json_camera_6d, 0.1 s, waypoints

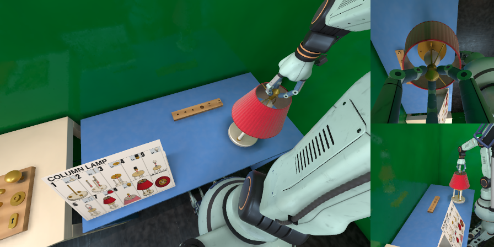R 342 -120 547, -1 49 87, -26 84 -48, 23, tips 0 -20 145, 17 10 146, -17 10 146. Base. Head -18 61. Camera 793, 0 -49 -87
{"arm": {"position": [0.342, -0.120, 0.547], "rotation": [0.966, 0.227, -0.123, -0.258, 0.839, -0.479], "gripper": 0.023, "thumb": [0.000, -0.020, 0.145], "index": [0.017, 0.010, 0.146], "middle": [-0.017, 0.010, 0.146]}, "base": [0.000, 0.000, 0.000], "head": [-0.319, 1.059]}

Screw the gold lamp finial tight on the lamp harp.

{"arm": {"position": [0.342, -0.121, 0.546], "rotation": [0.987, -0.138, 0.082, 0.160, 0.861, -0.482], "gripper": 0.030, "thumb": [0.000, -0.023, 0.145], "index": [0.020, 0.012, 0.146], "middle": [-0.020, 0.012, 0.146]}, "base": [0.001, -0.001, 0.000], "head": [-0.316, 1.059]}
